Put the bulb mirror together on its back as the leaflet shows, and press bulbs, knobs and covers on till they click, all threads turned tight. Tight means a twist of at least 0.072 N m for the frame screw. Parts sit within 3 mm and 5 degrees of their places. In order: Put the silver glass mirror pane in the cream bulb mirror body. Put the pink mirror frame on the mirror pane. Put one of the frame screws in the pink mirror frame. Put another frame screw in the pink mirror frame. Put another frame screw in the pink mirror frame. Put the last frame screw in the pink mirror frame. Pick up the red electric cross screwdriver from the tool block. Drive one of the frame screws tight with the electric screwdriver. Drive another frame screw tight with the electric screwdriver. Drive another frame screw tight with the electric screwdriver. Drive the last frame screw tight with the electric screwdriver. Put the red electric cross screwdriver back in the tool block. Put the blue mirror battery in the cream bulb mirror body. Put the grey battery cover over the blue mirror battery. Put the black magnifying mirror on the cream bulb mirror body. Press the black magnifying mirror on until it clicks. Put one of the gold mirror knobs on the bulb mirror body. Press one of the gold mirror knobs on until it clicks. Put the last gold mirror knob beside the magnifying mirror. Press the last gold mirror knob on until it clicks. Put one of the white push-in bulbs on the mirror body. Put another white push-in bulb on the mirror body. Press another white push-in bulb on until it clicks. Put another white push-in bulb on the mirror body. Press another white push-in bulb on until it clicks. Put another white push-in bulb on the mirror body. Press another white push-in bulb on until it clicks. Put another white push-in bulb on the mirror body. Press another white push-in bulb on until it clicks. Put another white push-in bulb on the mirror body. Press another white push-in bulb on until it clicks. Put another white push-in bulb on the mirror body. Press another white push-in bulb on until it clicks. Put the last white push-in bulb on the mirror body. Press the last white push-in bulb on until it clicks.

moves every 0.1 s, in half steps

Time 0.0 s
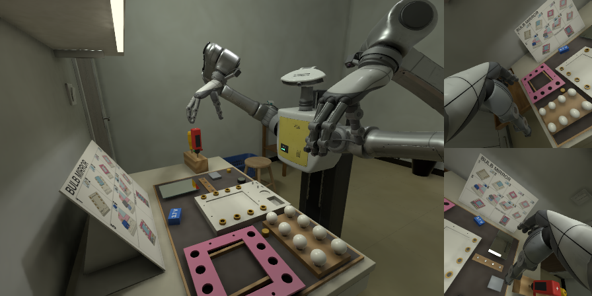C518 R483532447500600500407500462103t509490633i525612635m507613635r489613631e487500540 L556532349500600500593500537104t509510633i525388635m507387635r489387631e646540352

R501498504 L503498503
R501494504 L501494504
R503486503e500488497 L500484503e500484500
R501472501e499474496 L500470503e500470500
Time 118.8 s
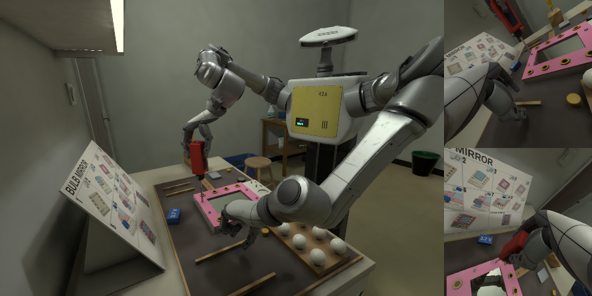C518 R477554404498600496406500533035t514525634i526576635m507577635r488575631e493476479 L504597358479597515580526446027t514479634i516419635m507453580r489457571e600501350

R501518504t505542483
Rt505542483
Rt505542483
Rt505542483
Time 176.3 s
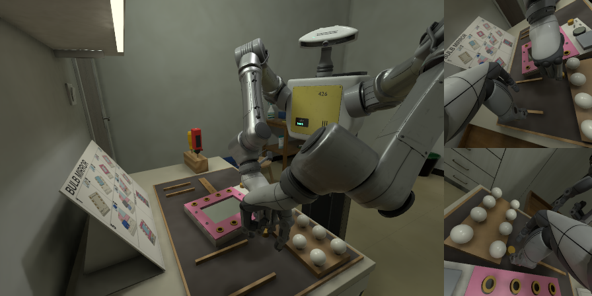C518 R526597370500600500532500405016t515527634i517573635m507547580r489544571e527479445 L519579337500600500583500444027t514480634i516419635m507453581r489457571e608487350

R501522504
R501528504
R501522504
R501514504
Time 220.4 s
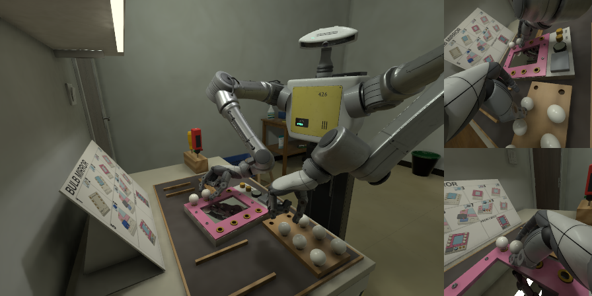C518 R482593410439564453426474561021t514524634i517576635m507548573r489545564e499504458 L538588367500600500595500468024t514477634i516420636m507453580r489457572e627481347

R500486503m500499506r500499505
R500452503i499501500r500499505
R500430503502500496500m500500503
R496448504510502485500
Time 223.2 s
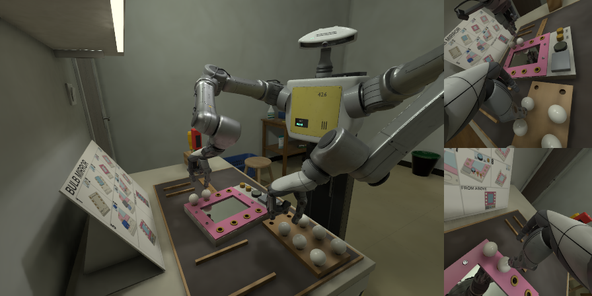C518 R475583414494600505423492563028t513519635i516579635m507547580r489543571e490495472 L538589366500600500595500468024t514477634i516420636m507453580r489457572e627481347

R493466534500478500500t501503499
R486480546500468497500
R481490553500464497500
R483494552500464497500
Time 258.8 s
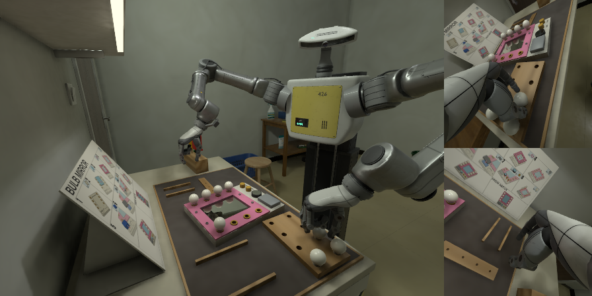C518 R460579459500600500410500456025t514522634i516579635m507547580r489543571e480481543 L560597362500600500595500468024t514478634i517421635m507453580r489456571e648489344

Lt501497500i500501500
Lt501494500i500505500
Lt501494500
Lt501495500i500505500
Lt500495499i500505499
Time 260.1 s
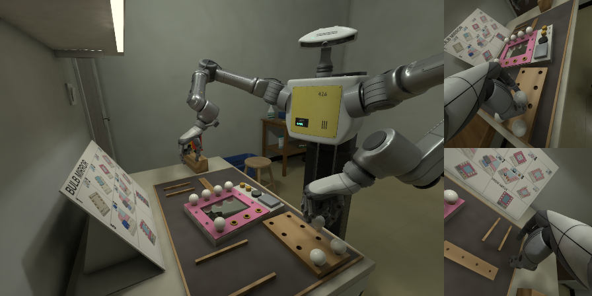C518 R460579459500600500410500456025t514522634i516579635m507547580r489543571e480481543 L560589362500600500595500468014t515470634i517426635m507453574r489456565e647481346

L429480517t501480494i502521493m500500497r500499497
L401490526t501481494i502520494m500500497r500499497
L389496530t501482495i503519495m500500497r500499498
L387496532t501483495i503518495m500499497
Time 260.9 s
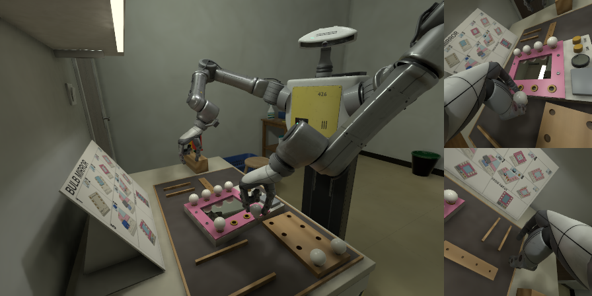C518 R460579459500600500410500456025t514522634i516579635m507547580r489543571e480481543 L517586373501600501595499468015t515470634i516427635m507452568r489453560e607480354

L417508523t501482495i503519494
L446514515t500482495
L476510506t500482495i503518495
Lt500482495i503518495
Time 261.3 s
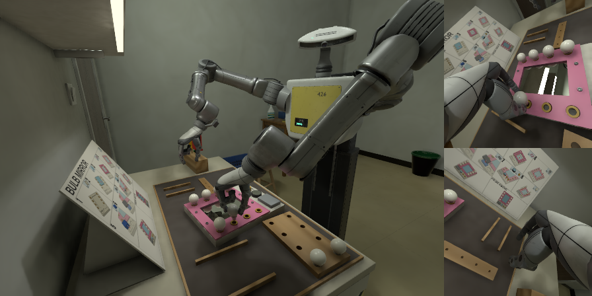C518 R460579459500600500410500456025t514522634i516579635m507547580r489543571e480481543 L504589376501600500595499468015t515471634i516427635m507452568r489453560e595483358

Lt500481495i503519495
Lt500482495
Lt500482495
Lt500482495i502518495
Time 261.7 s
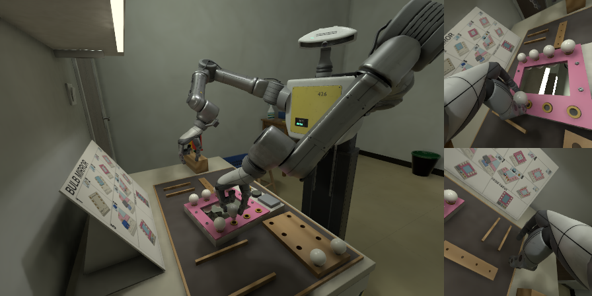C518 R460579459500600500410500456025t514522634i516579635m507547580r489543571e480481543 L504588376500600500595500468015t515470634i517427635m507452568r489453560e595484358

Lt500483495
Lt500484495i502517495
Lt500484495
Lt500484496
Lt500482496i503518495
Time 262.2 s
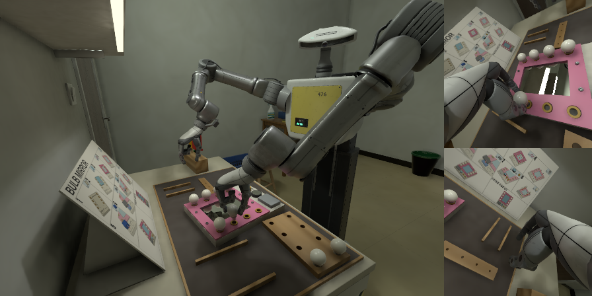C518 R460579459500600500410500456025t514522634i516579635m507547580r489543571e480481543 L504588376500600500595500468015t515471634i516427635m507452568r489453560e595484358

Lt500480495i503520494
L503500497t500480494
L504504496501500504500t500481494i502519494
L504506496503500506500t500483495i502518495
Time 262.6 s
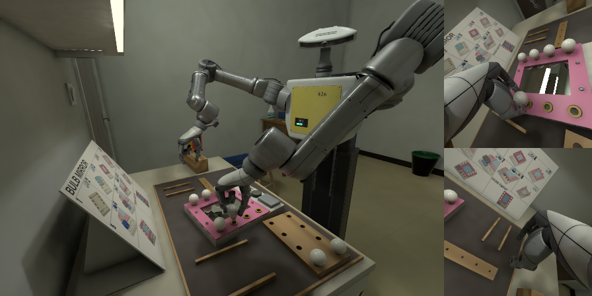C518 R460579459500600500410500456025t514522634i516579635m507547580r489543571e480481543 L504589376499600500595501468015t515470634i517427635m507452568r489453560e596485357

L506506497t500484495i502517495
L503504500t500483495
L501508501t500483495
L501510501t500482495i502519494
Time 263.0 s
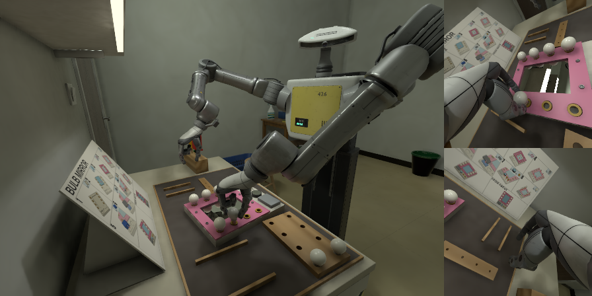C518 R460579459500600500410500456025t514522634i516579635m507547580r489543571e480481543 L504591376498600501595503468015t515471634i517427635m507452568r489453560e597488355

L503510500t500481495
L503510500t500481495
Lt500481494
Lt500481495
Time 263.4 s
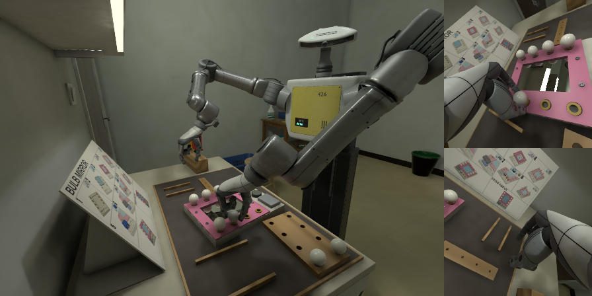C518 R460579459500600500410500456025t514522634i516579635m507547580r489543571e480481543 L504593376498600501595503468015t515471634i516427635m507452568r489453560e597490355

Lt500481495i503518495
Lt499481495
Lt500485496i503515496
Lt500494499i501506499
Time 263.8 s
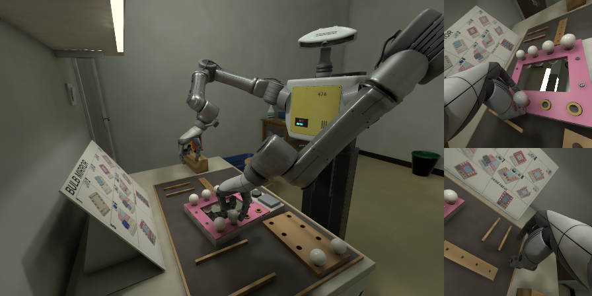C518 R460579459500600500410500456025t514522634i516579635m507547580r489543571e480481543 L504593376498600501595503468015t515471634i517427635m507452568r489453560e597490355

Lt500501500i499500500
Li499499500
hold
Lt500501500i500499500
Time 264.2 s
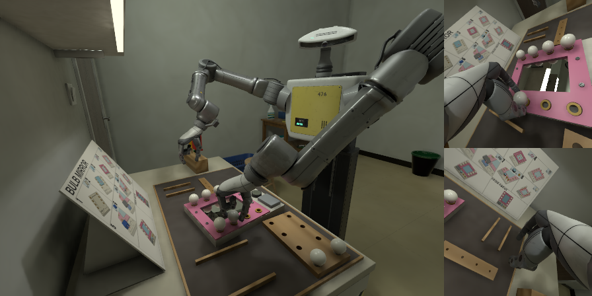C518 R460579459500600500410500456025t514522634i516579635m507547580r489543571e480481543 L504593376498600501595503468018t515473634i516425635m507452568r489453560e597490355

Lt500502500i500498500
hold
hold
Lt500501500m500501505r500502505
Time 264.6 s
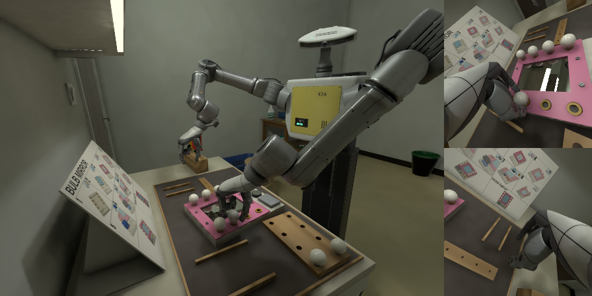C518 R460579459500600500410500456025t514522634i516579635m507547580r489543571e480481543 L504593376498600501595503468021t514475634i516423635m507452568r489453560e597490355

L503496500m500501506r500503507
L503474500m500500506r500503507
L500450503m499500507r500501506
L483454511501500507500m500500503
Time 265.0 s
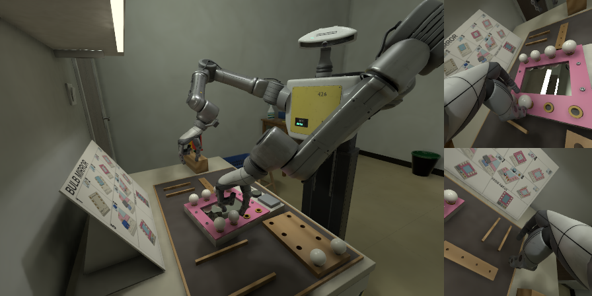C518 R460579458500600500410500456025t514522634i516579635m507547580r489543571e480481543 L504588376497600501595503468021t514475634i516423635m507452575r489456568e598485356

L467478520502500511500m500500502r500500503
L471502516504500510500m500500502
L487514507
L500520500m500500502
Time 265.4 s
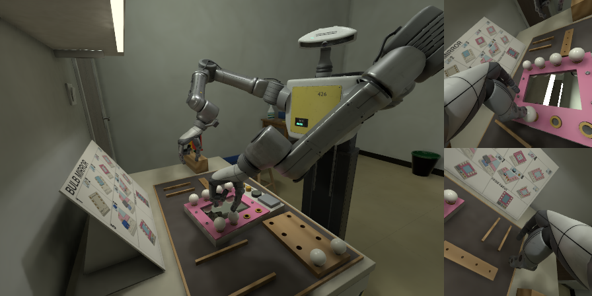C518 R460579459500600500410500456025t514522634i516579635m507547580r489543571e480481543 L498586378492600503594509468021t514476634i516423635m507453578r489456571e597489355

L504526502m500500502
L503526500
hold
hold
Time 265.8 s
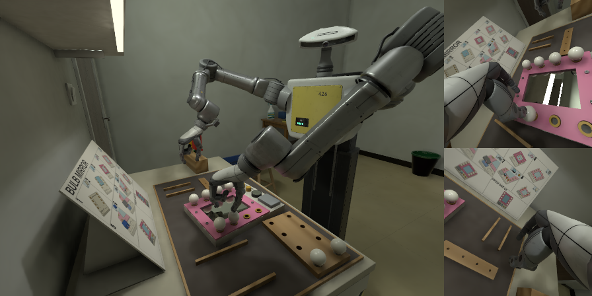C518 R460579459500600500410500456025t514522634i516579635m507547580r489543571e480481543 L498586379492600502594508468021t514476633i516423635m507453580r489456571e596489356

Lt500500501
L503522500t499502501i500498500
L503502500
L504480499
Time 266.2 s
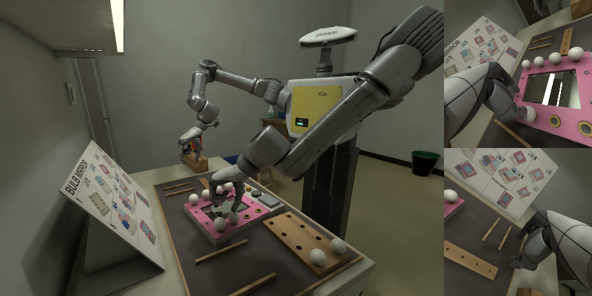C518 R460579459500600500410500456025t514522634i516579635m507547580r489543571e480481543 L498586379493600502594507468023t514477634i516421635m507453580r489456571e595488356

L519474488t499503501
L542480475500500503500t500501500
L568492458500500500500t500499500
L582498448500500497500
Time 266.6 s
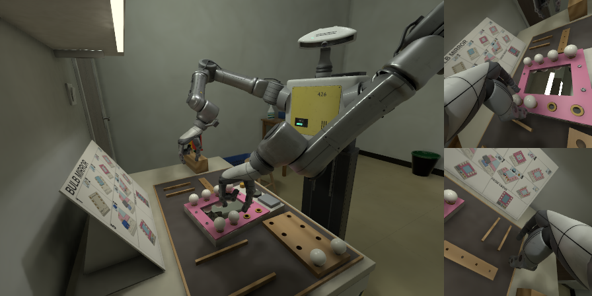C518 R460579459500600500410500456025t514522634i516579635m507547580r489543571e480481544 L505583374492600502594508468025t514478635i516421635m507453580r489456571e604485353

L587500441499502496500
L587500438499502496500e569490480
L588500439497500494500e566494482
L591500439499500493500e564492487
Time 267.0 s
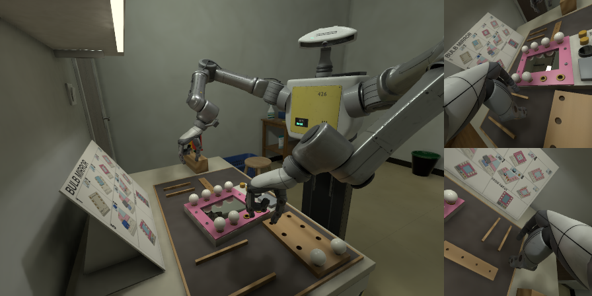C518 R460579459500600500410500456025t514522634i516579635m507547580r489543571e480481543 L525583360495600501594505468024t514477635i516421635m507453580r489456571e620483348

L590500441499500493500e558488492
L588500439500500494500
L587504441500500494500
L584510441499500493500e558512492
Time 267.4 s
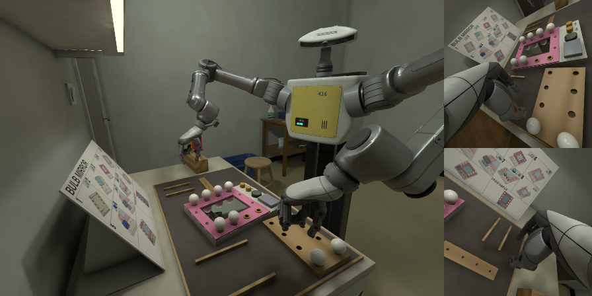C518 R460579459500600500410500456025t514522634i516579635m507547580r489543571e480481543 L543584347498600501595502468024t514477635i516421635m507453580r489456571e634482346

L564520457e544526489
L541528473e524534488
L519520488e506524492
Le497512497
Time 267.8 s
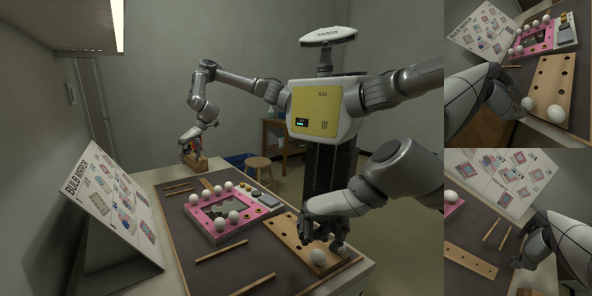C518 R460579458500600500410500456025t514522634i516579635m507547580r489543571e480481543 L551589342500600500595500468024t514477635i516421635m507453580r489456571e642487344

hold
hold
hold
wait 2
L500498503
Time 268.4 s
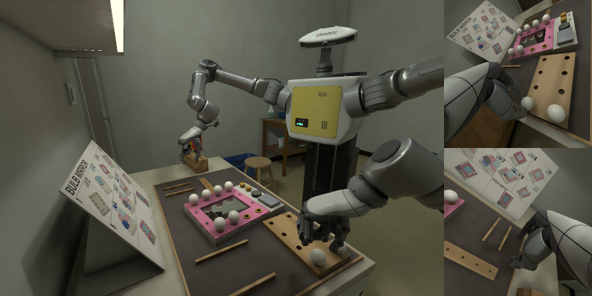C518 R460579458500600500410500456025t514522634i516579635m507547580r489543571e480481543 L551588342500600500595500468024t514477635i516421635m507453580r489456571e642487344

hold
hold
hold
L503522503
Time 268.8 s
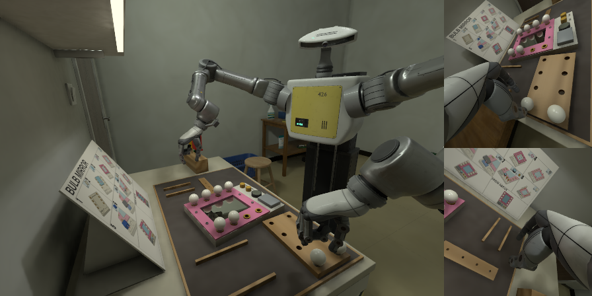C518 R460579458500600500410500456025t514522634i516579635m507547580r489543571e480481543 L550588342500600500595500468024t514477635i516421635m507453580r489456571e642487344

L503542503
L503546500
L501530501
L503514503
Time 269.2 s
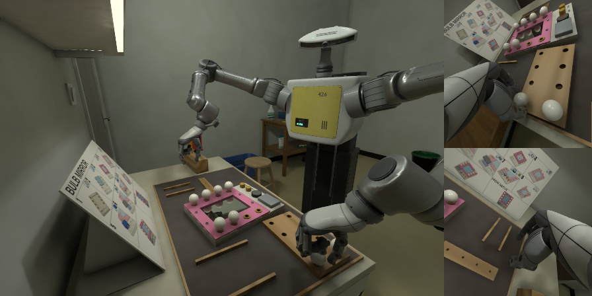C518 R460579458500600500410500456025t514522634i516579635m507547580r489543571e480481543 L551597342500600500595500467024t514477635i516421635m507453580r489456571e641493343

hold
L501498501
Lt500497500i500502500
Lt501494500i500505500
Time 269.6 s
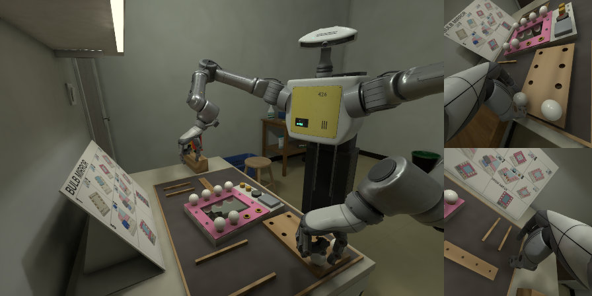C518 R460579458500600500410500456025t514522634i516579635m507547580r489543571e480481543 L551597342500600500595500468022t514476635i516422635m507453580r489456571e641493342

Lt501494500i500505500
Lt501495500i500505500
Lt501494499i501506499
Lt501484495i502516495m500500497r500500498
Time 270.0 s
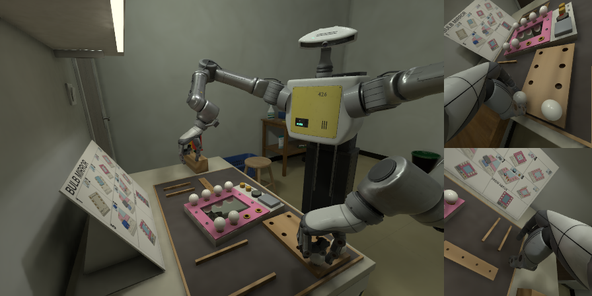C518 R460579458500600500410500456025t514522634i516579635m507547580r489543571e480481543 L551597342500600500595500468016t515471635i516426636m507453580r489456571e641493342

L501496501t503475492i504525492r500500497
L501486501t502478493i503521493m500500496r500500497
L501474501t502477493i503521494m500500497r500500497
L500462503t502478493m500500497r500500497
